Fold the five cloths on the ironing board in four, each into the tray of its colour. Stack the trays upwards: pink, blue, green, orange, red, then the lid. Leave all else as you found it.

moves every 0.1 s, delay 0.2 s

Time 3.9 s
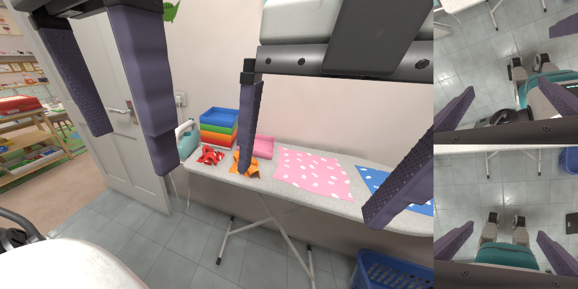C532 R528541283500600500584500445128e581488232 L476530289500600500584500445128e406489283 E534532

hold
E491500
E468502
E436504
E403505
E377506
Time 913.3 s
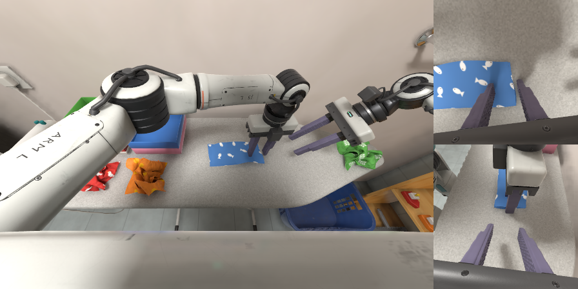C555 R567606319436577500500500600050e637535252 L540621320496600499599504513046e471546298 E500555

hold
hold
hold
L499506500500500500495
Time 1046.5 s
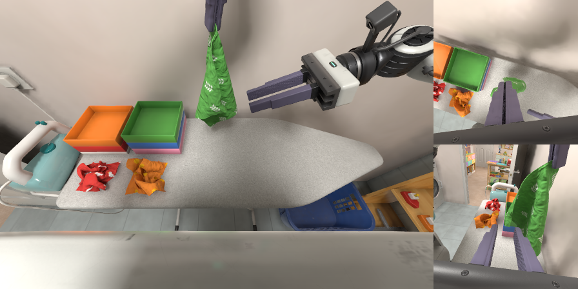C555 R522561319408539499499500600033e632533262 L500532339487595528590500543002e447486282 E500555

R491504510495488500500 L500500501500501500500
R490504508494487500500
R488504505494486500500 L500500500
R487504502494485500500
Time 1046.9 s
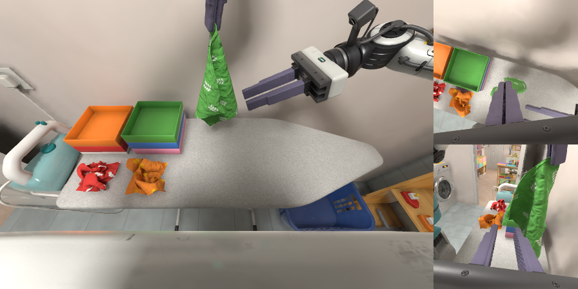C555 R518562323409538481483507598033e624533275 L501531339487595528591500542002e447486282 E500555

R487505500494485500500
R487506498494487500500
R485506496496491500500
R485506494499496500497
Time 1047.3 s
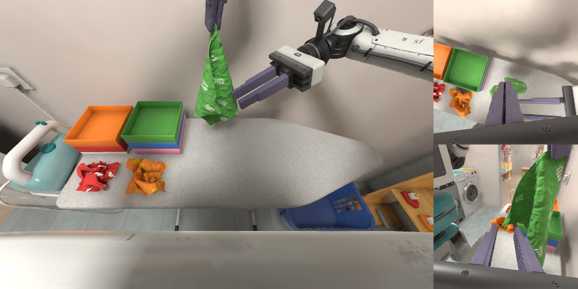C555 R513564323415536461464515592033e611535288 L501532339487595528591500542002e447486282 E500555

R485506492
R487506491
R492503495
R498501499
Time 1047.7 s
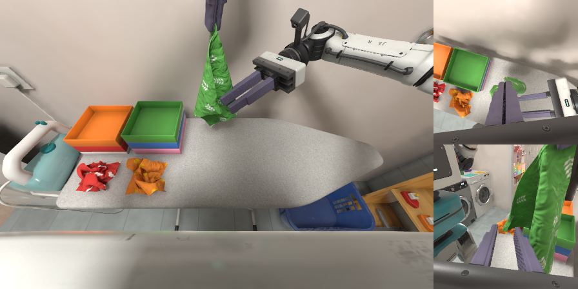C555 R507567320418535455458517589033e607536291 L501531339487595528591500542002e447486282 E500555

R500500500
hold
hold
hold
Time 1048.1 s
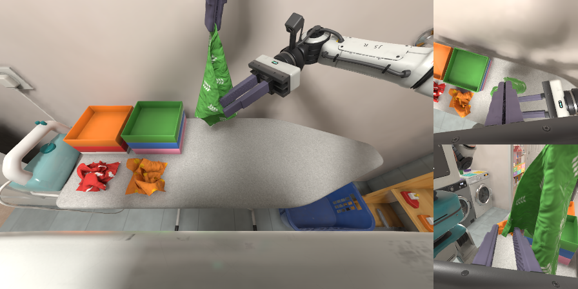C555 R506567319418535455458517589030e607536291 L501532339487595528591500542002e447486282 E500555

hold
R500500500500500500497
R499500500
R498501500
R498502499500500500496
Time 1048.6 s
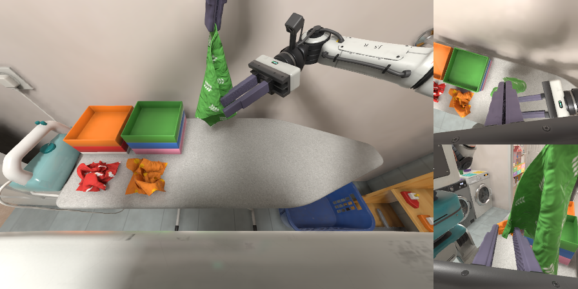C555 R505567319418535455459517589027e607536291 L501532339487595528591500542002e447486282 E500555

hold
R499501500
R499500500500500500492
hold
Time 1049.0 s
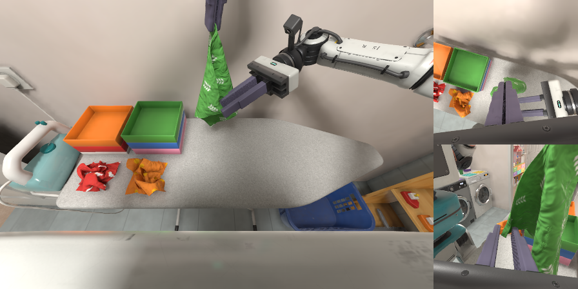C555 R505568319418535455459517589023e607537291 L501532339487595528591500542002e447486282 E500555

R500500500500500500493
R500500500
hold
hold
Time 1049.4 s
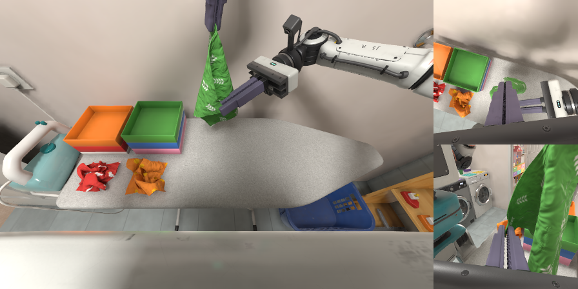C555 R505568319418535455459517589005e607537291 L501532339487595528591500542002e447486282 E500555

hold
hold
R500500500500500500495
hold
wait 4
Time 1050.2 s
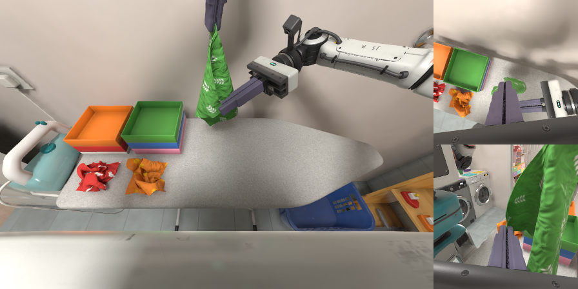C555 R505568319418535455459517589002e607537291 L501532339487595528591500542002e447486282 E500555

hold
hold
hold
R505501502501501496500 L496503501499495498500
R511502503503503493500 L492505502498490497500
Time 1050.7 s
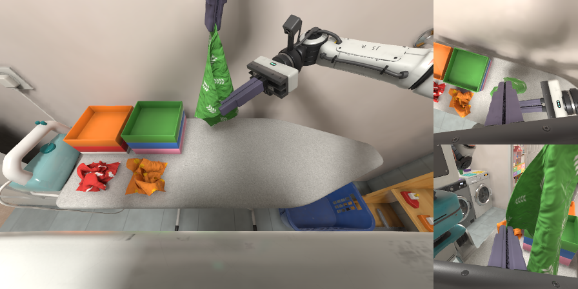C555 R505568319418535455459517589002e607537291 L500532339487595528590500543002e447486282 E500555

R515502505504504491500 L490507502498488496500
R516503506504504490500 L491509502497487496500
R516502506504504489500 L491510502497486496500
R516502506505504489500 L490511502497485495500
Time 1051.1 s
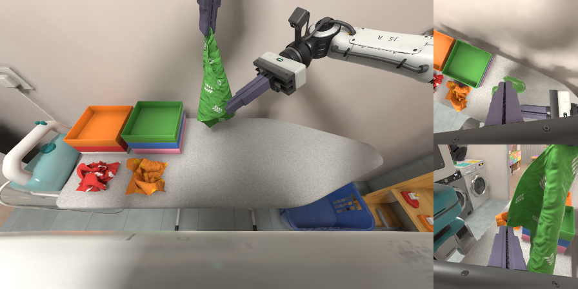C555 R510569321421547461465517592002e610531288 L497534340488597523582497557002e445487284 E500555

R516501507505504488500 L490512500497484495500
R516500508505505488500 L490513500497483495500
R516498510505505488500 L491515500497483495500
R515497510505505488500e499478494 L492516499497483495500
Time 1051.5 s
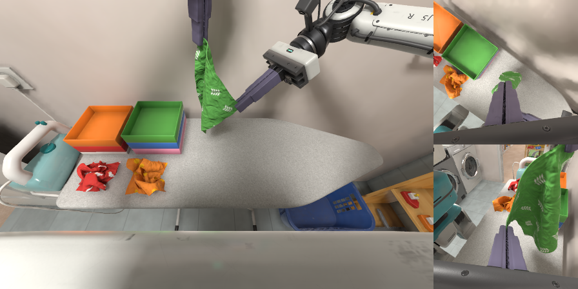C555 R517569324428563471474515595002e613524285 L493540340490598516565495575002e441489286 E500555

R514497510505505487500 L492517498497483495500
R513496510505505487500 L493518498496484495500e488504502
R512495511505505488500 L494518498496484495500
R511494511505505488500 L496518498497484495500
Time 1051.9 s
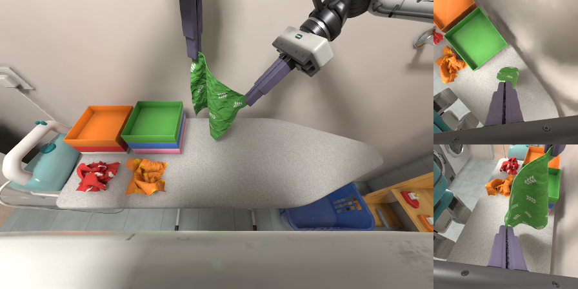C555 R524568329441578482485511598002e612515283 L489548340496600508541495591002e435492287 E500555

R509494511505504488500 L498518498497484495500
R507494511505504489500 L499517498497484495500
R506495510505504490500 L500517498497485495500
R506495509504504490500 L500517497497487495500
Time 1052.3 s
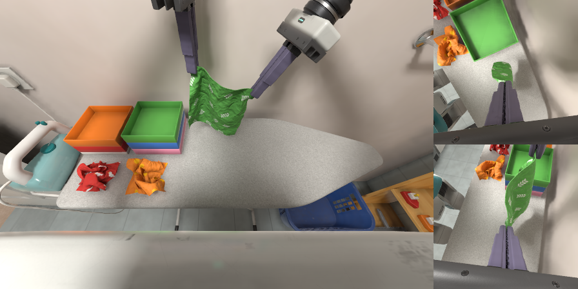C555 R528565333452588491493506600002e608508282 L488555339501600503520497598002e430494288 E500555

R505494509504504491500 L500516497498488496500
R503495508504504492500 L501513498498489497500
R502497505502502495500 L501508499499493498500
hold
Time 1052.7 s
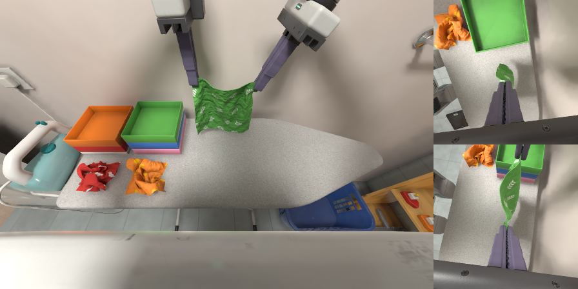C555 R530563337465594499499501600002e604502282 L488562338507600500502500600002e426497289 E500555

hold
hold
hold
hold
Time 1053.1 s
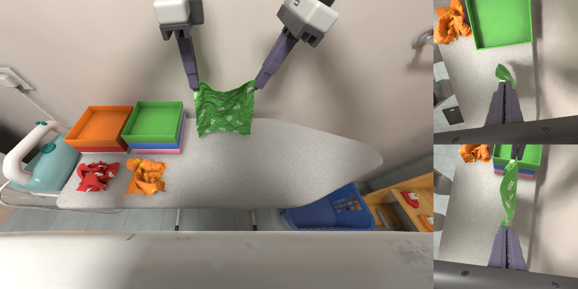C555 R530563338466594499499501600002e603502282 L488563337507600500499500600002e426497289 E500555

hold
hold
hold
hold
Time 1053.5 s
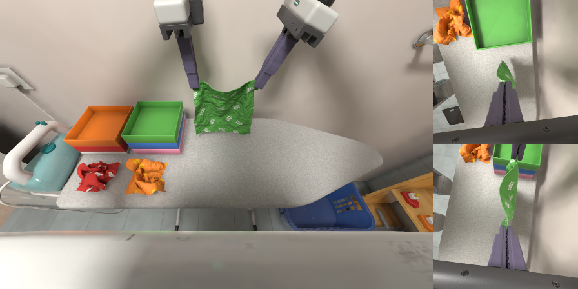C555 R530563338466594499499501600002e603502282 L488563338507600500499500600002e426497289 E500555

hold
hold
hold
hold
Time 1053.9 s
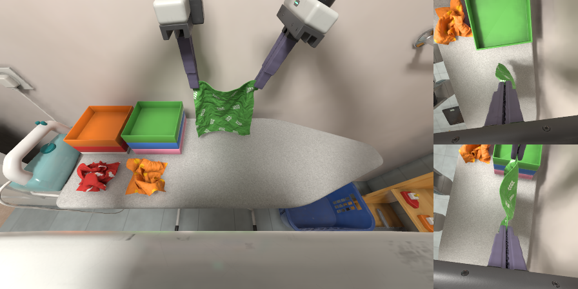C555 R530563338466594499499501600002e603502282 L488563338507600500500500600002e426497289 E500555

Re502508503
R499500500e505517507
Re506522509
Re506524509
